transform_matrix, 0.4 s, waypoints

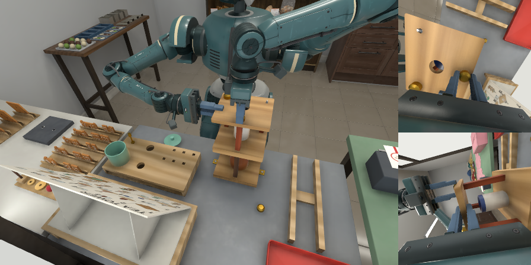R 354 13 1018, 0 100 0, 0 0 -100, 12. L 393 84 1041, 0 0 -100, 100 5 0, 25. Base. Camera 851 144 1418, -66 -28 -69, -32 94 -7
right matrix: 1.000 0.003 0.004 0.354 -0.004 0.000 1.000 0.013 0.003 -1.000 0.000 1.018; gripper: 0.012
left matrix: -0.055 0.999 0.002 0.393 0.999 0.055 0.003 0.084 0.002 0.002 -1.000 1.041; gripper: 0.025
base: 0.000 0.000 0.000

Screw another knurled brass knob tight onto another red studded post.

right matrix: 1.000 -0.003 0.006 0.354 -0.006 -0.004 1.000 0.013 -0.003 -1.000 -0.004 1.017; gripper: 0.000
left matrix: -0.061 0.998 0.002 0.393 0.998 0.061 0.002 0.084 0.002 0.002 -1.000 1.038; gripper: 0.014
